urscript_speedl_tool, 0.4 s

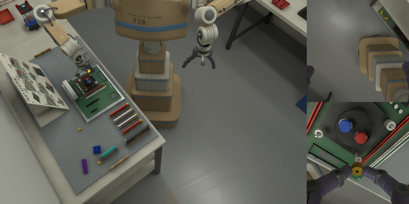R -406 1287 900, 7 97 23, -96 0 29, 13, tips 0 -16 146, 0 13 146. L 223 1028 745, 0 100 0, -100 0 5, 126, tips 0 75 146, 0 -74 147. Base. Camera 1388, 0 88 47, 100 0 0

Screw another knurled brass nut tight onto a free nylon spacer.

speedl(in_tool([0.003, 0.001, 0.008, 0.00, 0.00, 0.00]), a=5) # right
rq_move(255) # right
set_thumb([0.000, 0.000, 0.000]) # right
set_index([0.000, 0.000, 0.000]) # right
speedl(in_tool([0.000, 0.000, 0.000, 0.00, 0.00, 0.00]), a=5) # left
rq_move(0) # left
set_thumb([0.000, 0.000, 0.000]) # left
set_index([0.000, 0.000, 0.000]) # left
set_base([0.000, 0.000, 0.000])
